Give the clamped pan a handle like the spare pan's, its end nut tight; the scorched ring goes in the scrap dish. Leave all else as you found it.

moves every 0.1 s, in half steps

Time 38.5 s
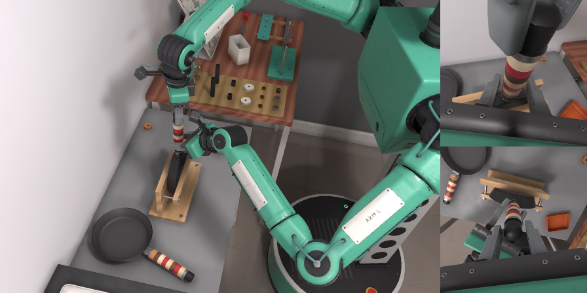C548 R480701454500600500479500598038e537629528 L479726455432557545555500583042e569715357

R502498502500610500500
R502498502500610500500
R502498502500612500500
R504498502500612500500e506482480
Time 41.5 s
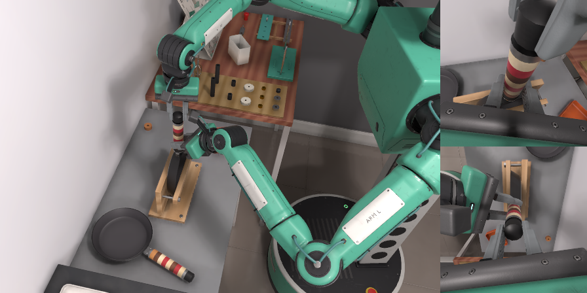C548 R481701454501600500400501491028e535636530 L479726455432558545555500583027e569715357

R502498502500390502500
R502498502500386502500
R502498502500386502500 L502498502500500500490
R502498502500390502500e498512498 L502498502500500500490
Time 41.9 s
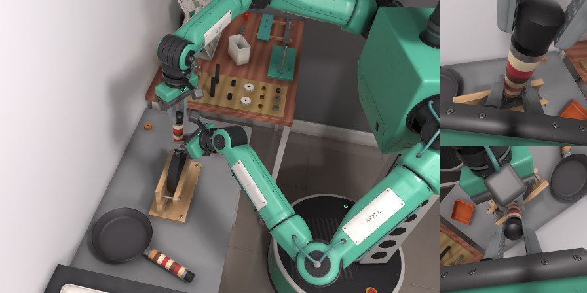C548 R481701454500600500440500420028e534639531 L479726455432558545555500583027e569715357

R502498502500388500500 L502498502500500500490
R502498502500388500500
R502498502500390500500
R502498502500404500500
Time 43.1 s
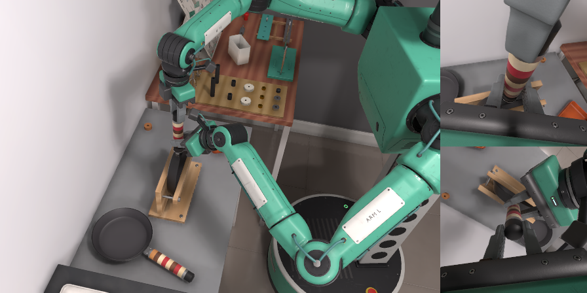C548 R481699454500600500554500416028e534642531 L479724455432558545555500583027e569714356

hold
R502498502500500500510
R502498502500500500509
hold
hold
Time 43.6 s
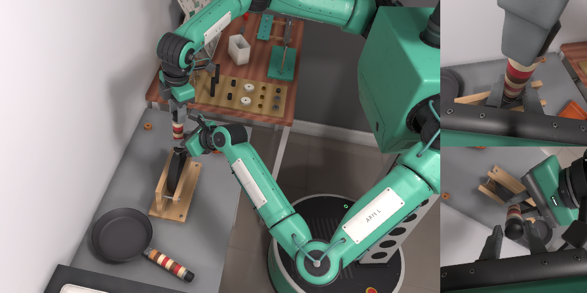C548 R480699454500600500554500416037e534642531 L479724455432558545555500583027e569714356

R504498502500502500500
R504500502500510500500
R502502502500520502500
R502506500500534502500
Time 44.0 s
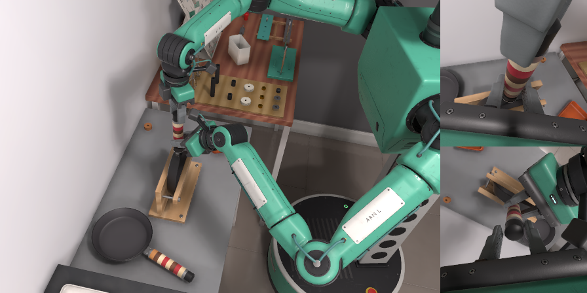C548 R480700454500600500547500412037e534642531 L479724455432558545555500583027e569714356

R504508500500544500500
R504508502500540500500
R502504502500528500500
hold
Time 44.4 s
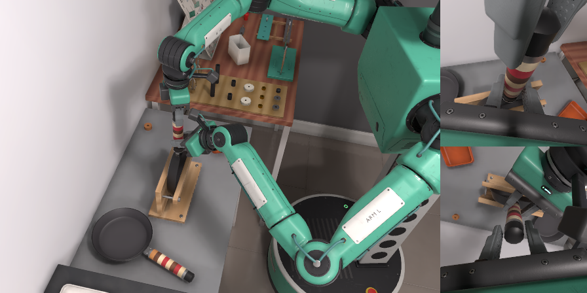C548 R481702454500600500521500402037e534642531 L479724455432558545555500583027e569714356

R502500500498504500463
hold
R504498502500500500500
hold
R502496502
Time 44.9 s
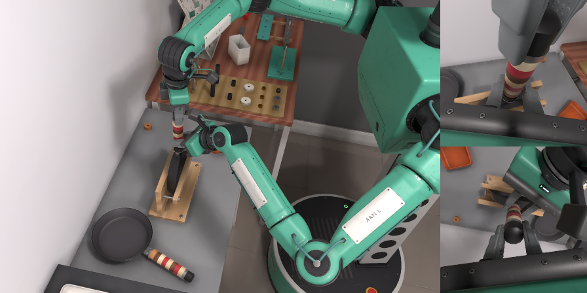C548 R481702454500600500519500402028e534642531 L479724455432558545555500583027e569714356

R502482502
R502468502
R504466502
R504472506500504500500
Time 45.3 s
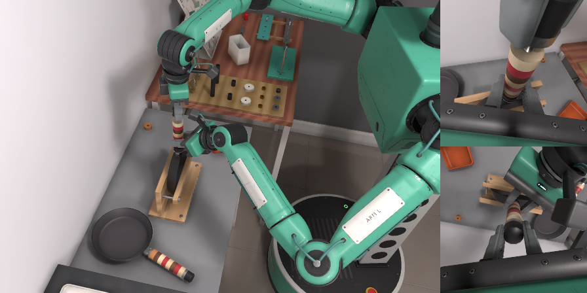C548 R481697454500600500519500402028e534640531 L479724455432558546555500583027e569714356

R502484518500518500500
R502496534500532500500
R502514556500552500500
R501526574500570500500e506502558 L502496502
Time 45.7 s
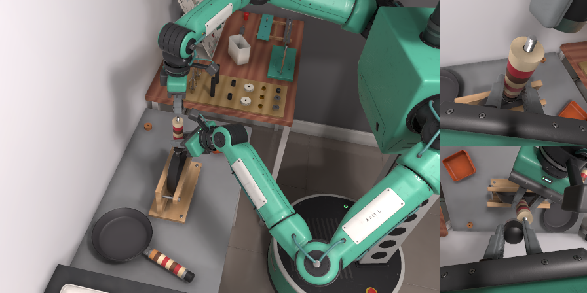C548 R481696459500600500501500400028e535639538 L479724455432558546555500583027e569714356

R501534584500580500500 L502492502
R503536586500584500500 L502486502
R505542586500586500500 L502476500
R505544580500588500500 L502466500
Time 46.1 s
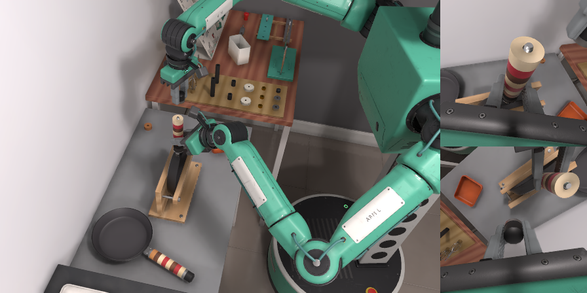C548 R480704477500600500443500418028e537640553 L479722455432558545555500583027e568713356

R504550572500588500500e512516548 L502456502
R506558568500588500500e512518544 L502452500
R508566558500586500500e510526538 L502452500
R508574552500586500500e508532532 L502450500
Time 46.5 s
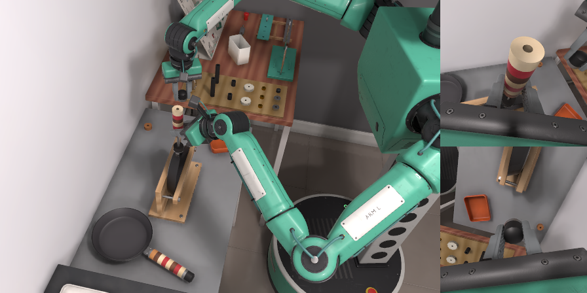C548 R481718494500600500402500479028e540644564 L479712455432558545555500583027e565709356

R510584544500588500500e504530520 L504450500
R512590536500588500500e502536514 L502452500
R514594530500588500500e500544510 L502456500
R512598528500588502500e498546504 L502462500
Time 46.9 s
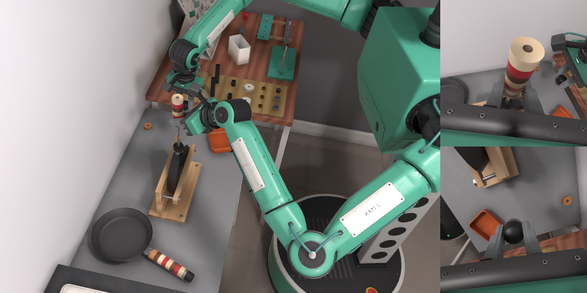C548 R483739503501600500410501544028e542651569 L479702455432558545555500583027e562704356

R514600528500588502500 L502472500
R514598528500588500500 L502482500500502502500
R512598526500584500500 L504490500
R512600522500578502500 L504496500500500500500
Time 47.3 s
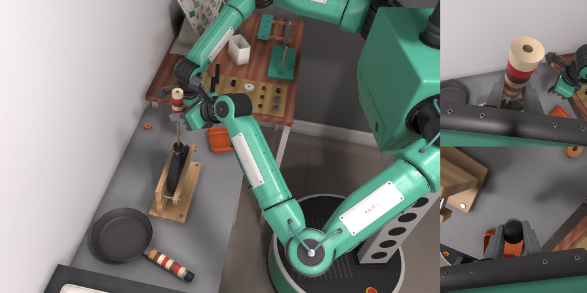C548 R486761509501600500456500590028e542662570 L479698455432557546556500583027e560702356

R510598516500556502500
R506590510500530500500 L502498500
R504572504500514500500
R502548500e496530478
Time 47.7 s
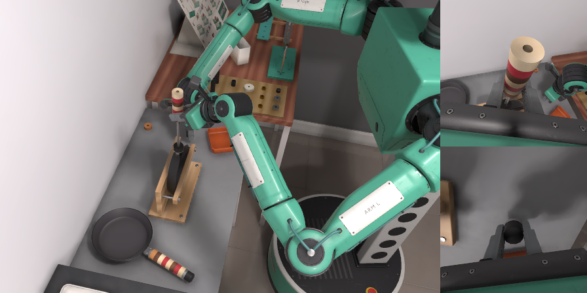C548 R487781511501600500484500599028e542673567 L479698455432558546556500583027e560702356

R502528498
R502514500
R504508500
R502502500500500500514
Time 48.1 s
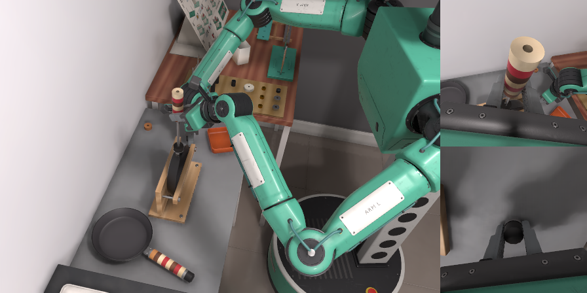C548 R487786511500600500484500599028e541676565 L479697455432557546556500583027e560702356

hold
hold
hold
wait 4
R502496498
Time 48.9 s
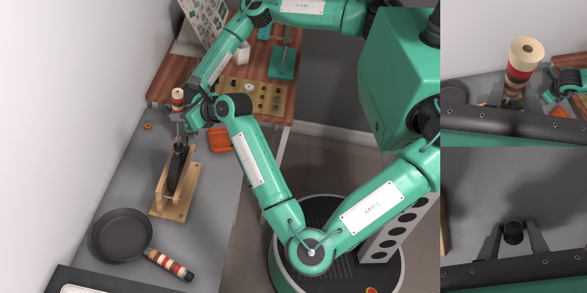C548 R487786511500600500484500599042e541676565 L479698455432558546556500583027e560702356

hold
hold
R502498498
hold
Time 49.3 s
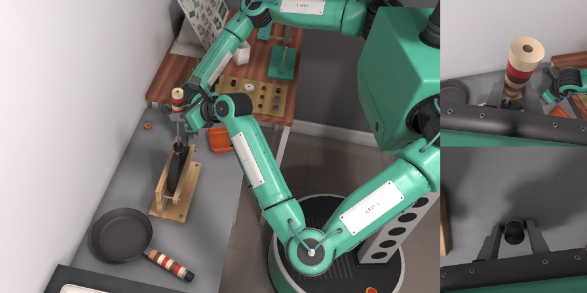C548 R487786511500600500484500599042e541676565 L479698455432558546556500583027e560702356

R502496500500500500504
R502484500 L502490500
R502468498500500502500 L502482500
R502440496500498504500 L506476498
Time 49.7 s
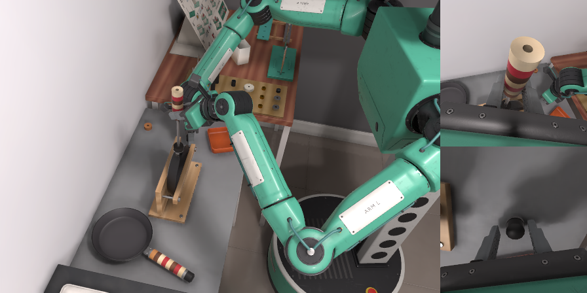C548 R487781511500600500484500599046e541674566 L479695455432558546556500583027e560701356

R502416490498494506500 L510474494
R502404476496486514500 L520480488
R502402462496480522500 L532490480
R502400452494478526500e506438514 L546496468e526510470
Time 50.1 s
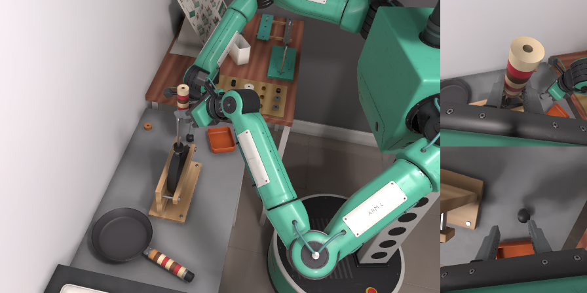C548 R487760505487599496472500596046e543661572 L484692452432557546556500583027e561699353

R504404450492478526500e508442514 L556498462
R504406442490476526500 L562498460
R506412436488476526500 L564496460
R508420430486478526500 L562496458
